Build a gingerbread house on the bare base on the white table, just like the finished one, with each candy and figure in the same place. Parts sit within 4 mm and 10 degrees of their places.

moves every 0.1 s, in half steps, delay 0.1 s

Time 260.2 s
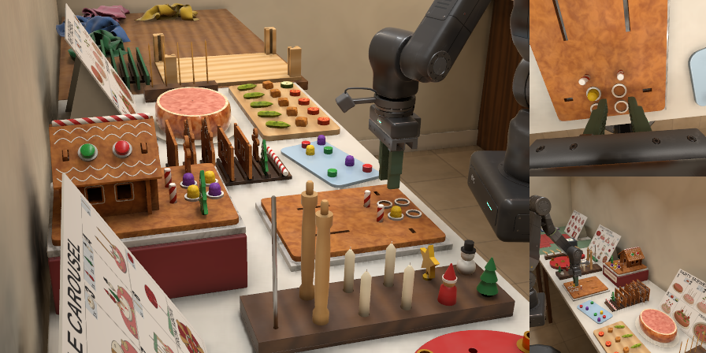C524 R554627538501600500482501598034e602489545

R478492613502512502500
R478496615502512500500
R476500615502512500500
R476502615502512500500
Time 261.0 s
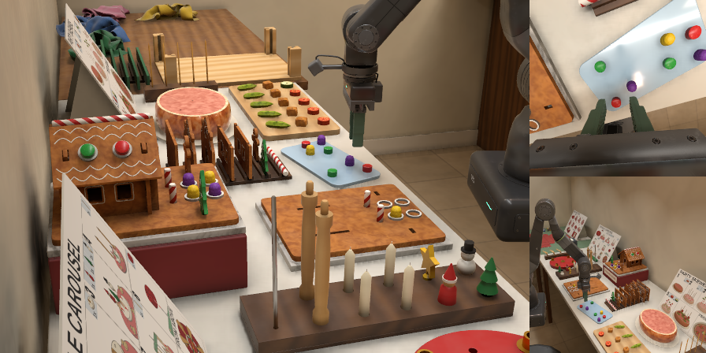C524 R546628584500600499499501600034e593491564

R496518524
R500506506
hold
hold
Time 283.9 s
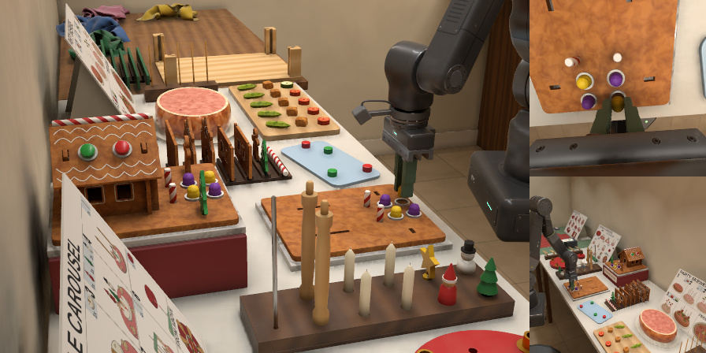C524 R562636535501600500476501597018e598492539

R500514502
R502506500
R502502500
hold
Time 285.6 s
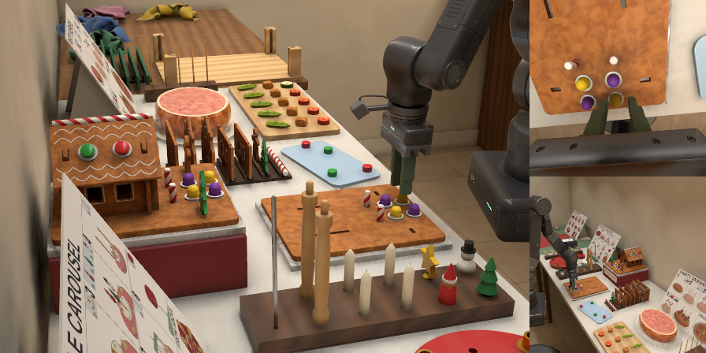C524 R560631536500600500480500598030e601490541

R420454551500550500500
R414458554502552500500
R412462556502552500500
R410466556502554500500
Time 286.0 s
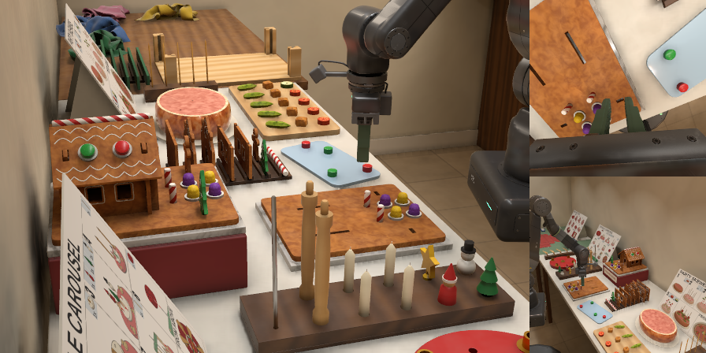C524 R540620549500600499523500597020e598490551

R410468556502556500500
R410470556502554502500
R410472556502554502500
R412474556500556500500
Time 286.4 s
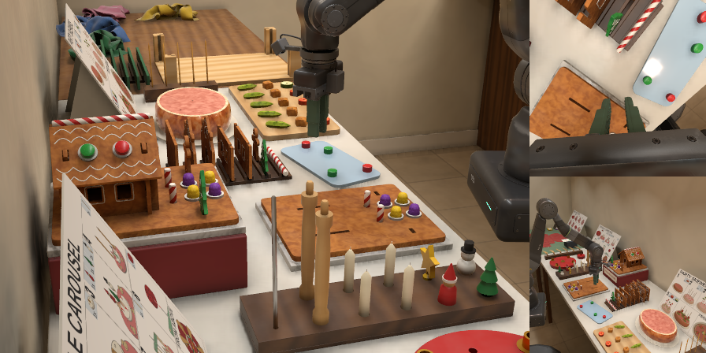C524 R519613562500600500561500579020e589493556

R412476558500556500500
R410478558502554502500
R412482556502554502500
R416488552500552500500
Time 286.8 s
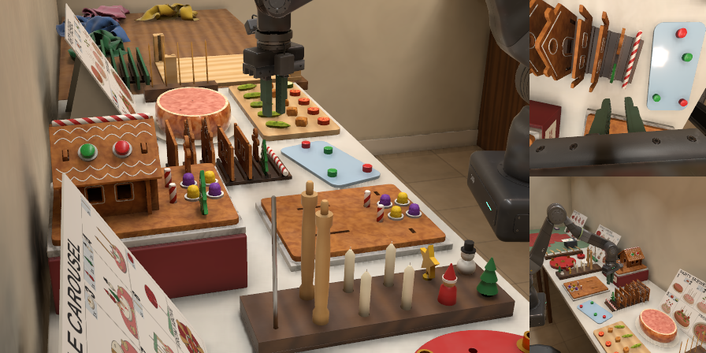C524 R502609574500600500586500551020e580498559

R435500540500540500500
R458510525502526502500
R483508513502512502500
R498502504
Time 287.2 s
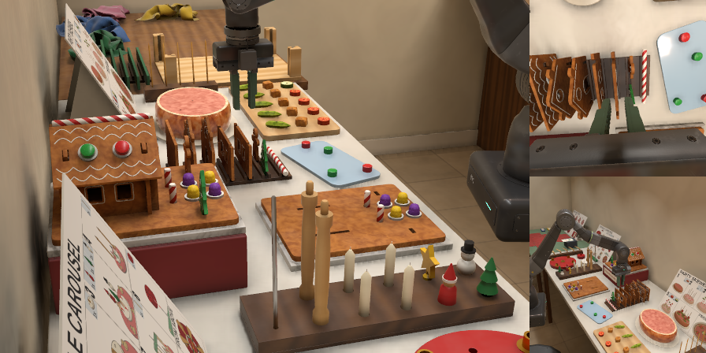C524 R489610582501600500597499525020e568506564

R502498500500500502500
hold
R502504498
R500530498
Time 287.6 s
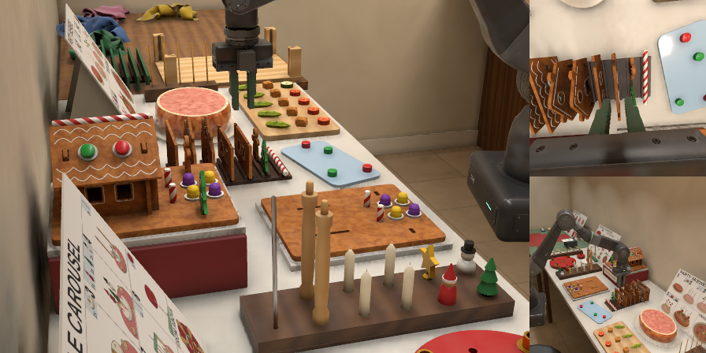C524 R489610582500600500597500525020e568506564

R498556498
R498570498
R500572498
R502560500
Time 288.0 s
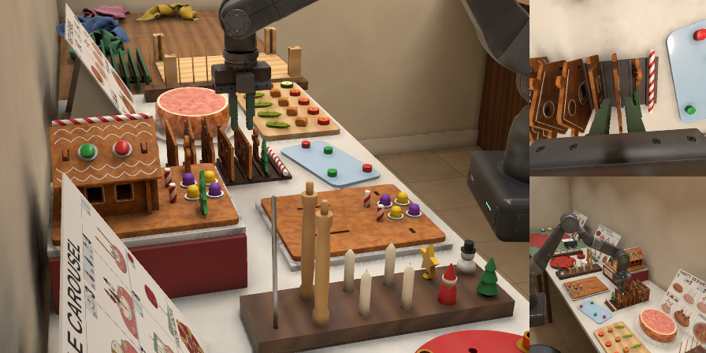C524 R488623582500600500597500525020e563510564

R502542500
R502520500
hold
hold
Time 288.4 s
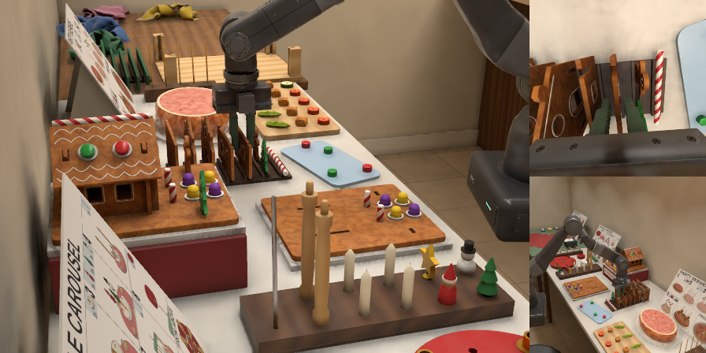C524 R488631582500600500597500525020e559514564

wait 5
R502498500498500500487
hold
hold
hold
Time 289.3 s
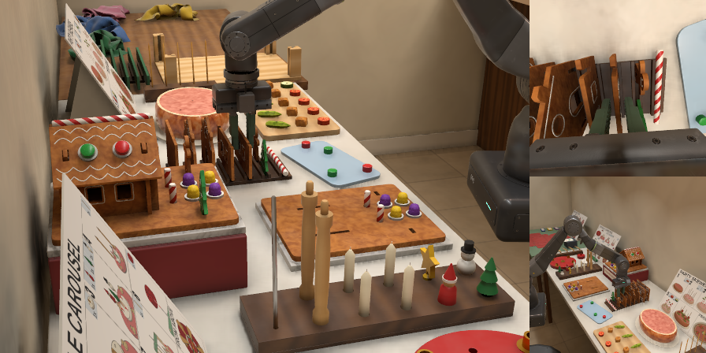C524 R488631582500600500597500525020e559514564

hold
hold
hold
hold
R502486500
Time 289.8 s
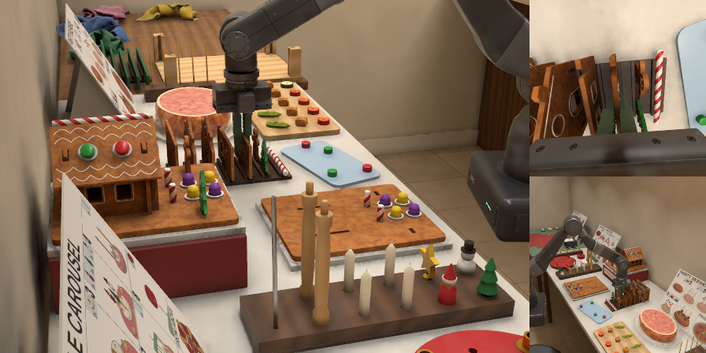C524 R488631582500600500597500525006e559514564

R504472496
R513464479502488502500
R525464458502474502500
R541468433500460500500
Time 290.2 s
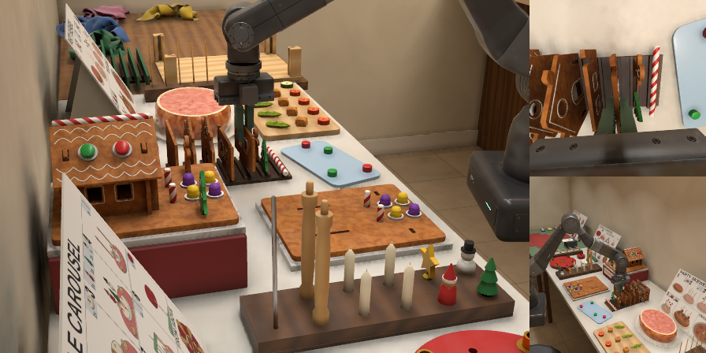C524 R491624577499600500594501535006e564509561

R550472413500448498500
R555476403500442500500
R555482401498440500500
R555486403498440498500
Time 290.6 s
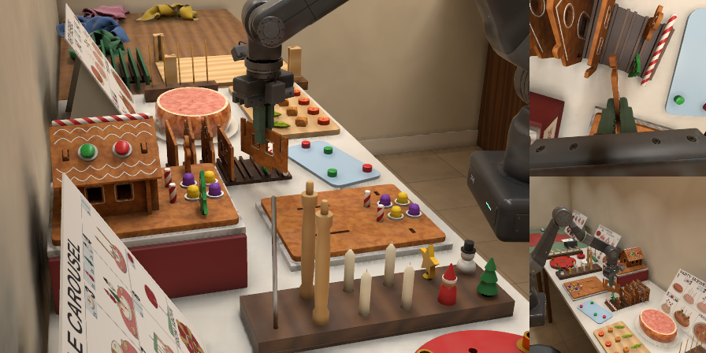C524 R502619556499600500571501571006e575502552

R555488403500442498500
R557490404500442500500
R557492404498440500500
R555496403498440500500
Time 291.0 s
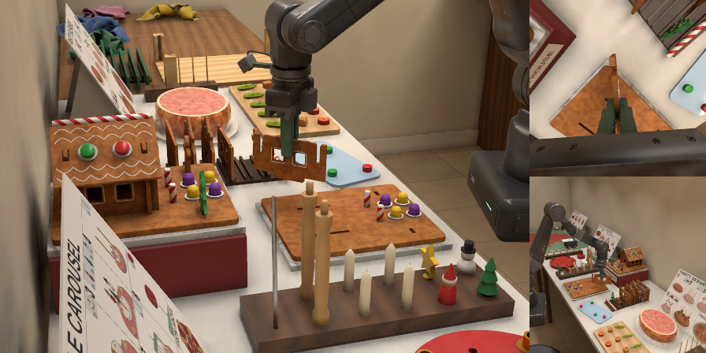C524 R514617534500600500531500595006e584498543

R555498403500442500500
R555502405500442500500
R552508411498446498500
R541516435498460498500
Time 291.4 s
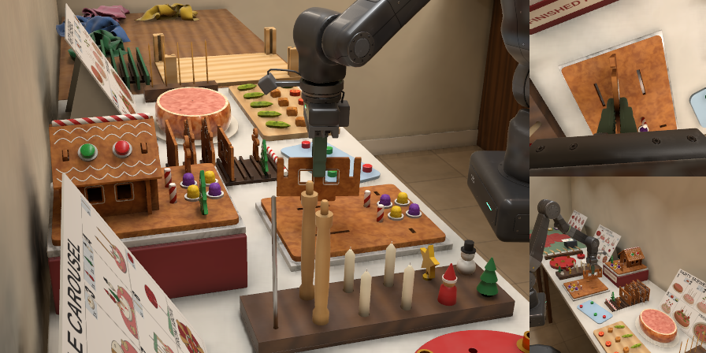C524 R525618513500600500487500599006e590497534

R525520460498474500500
R511512481498486500500
R504502496500496500500
R502498502
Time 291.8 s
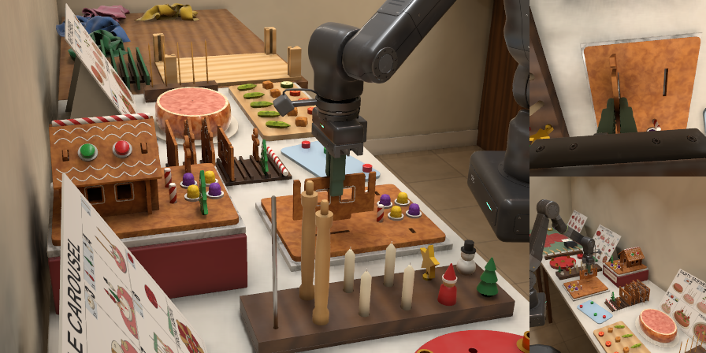C524 R528621507500600500475500597006e590498531

hold
R502500502
R500510502
R500520502
R502520502
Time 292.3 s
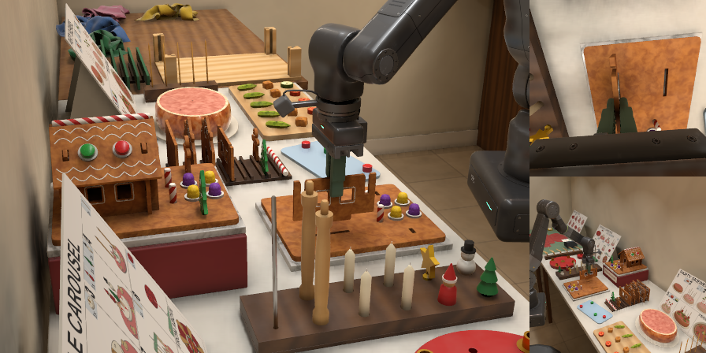C524 R528623507500600500475500597006e589499530

R502516502
R502512502
R502508502
R502506500
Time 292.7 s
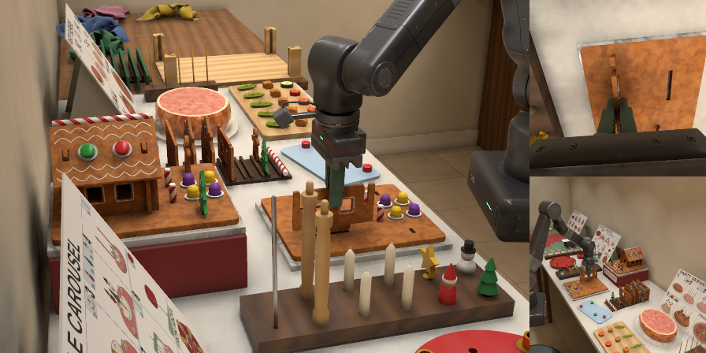C524 R528626507500600500475500597006e587500529

R502506500
R502504502
hold
hold
R502492502
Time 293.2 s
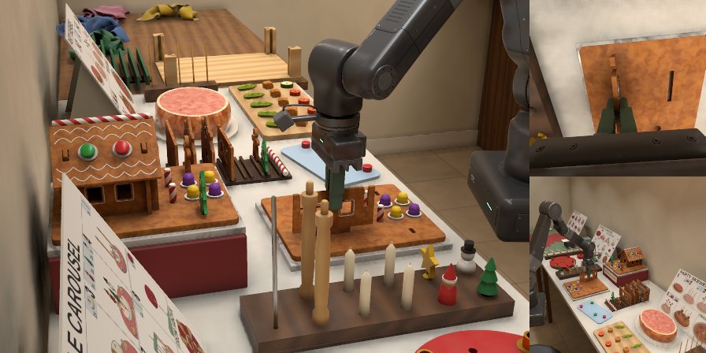C524 R528627507500600500475500597006e587500528

R502482502
R500484500
hold
R502498502
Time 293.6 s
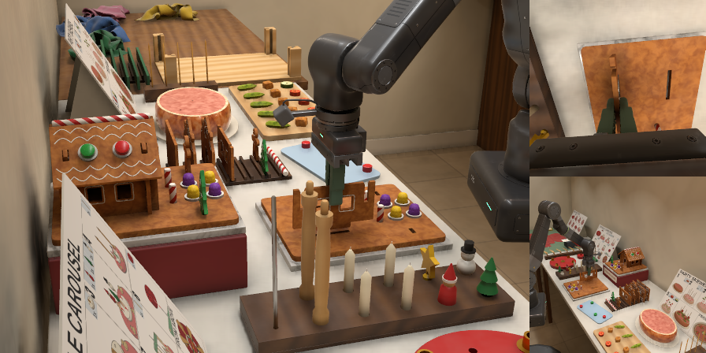C524 R528625507500600500475500597006e588499529

hold
hold
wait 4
R500502504
R500506504
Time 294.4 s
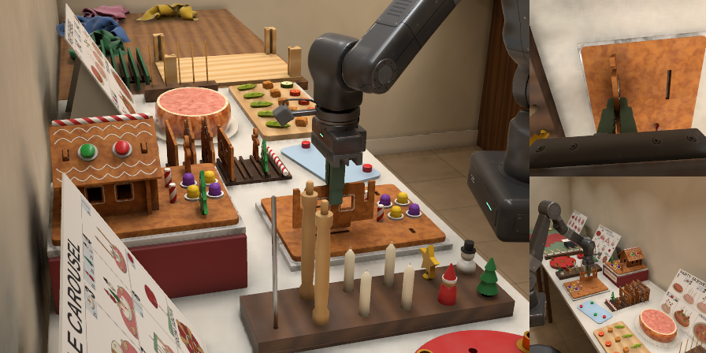C524 R528625507500600500475500597006e588499529

R502508502
R502506502
R502506502
R502508502
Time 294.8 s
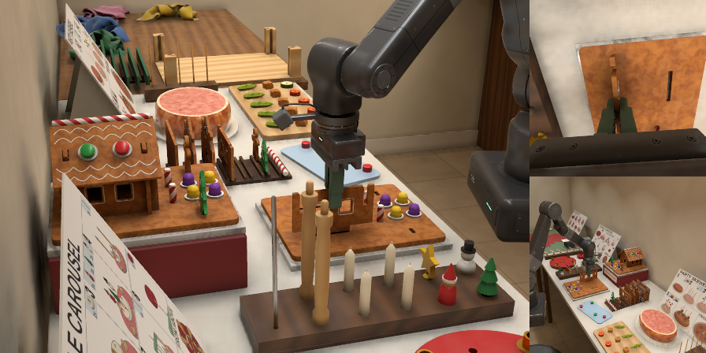C524 R528627507500600500475500597006e587500529

hold
hold
R502492500
R502482500
R502484502
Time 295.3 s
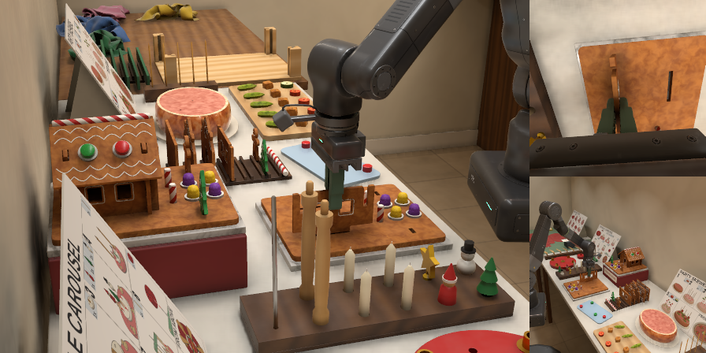C524 R528626507500600500475500597006e588499529

hold
hold
hold
R500502500
R500504500
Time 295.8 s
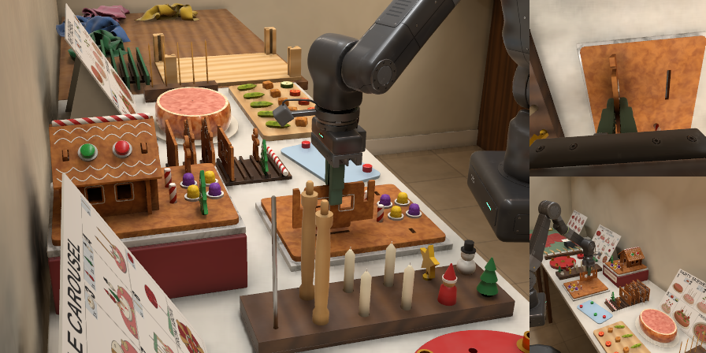C524 R528625507500600500475500597006e588499529

R502506500
R502506500
R502508502
R502508502
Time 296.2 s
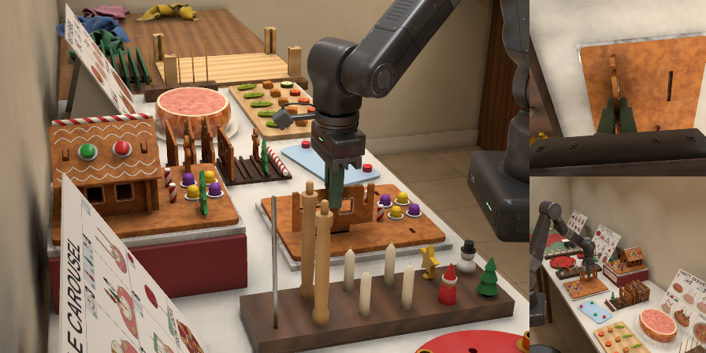C524 R528627507500600500475500597006e587500528

hold
hold
hold
R502504502
R502510502
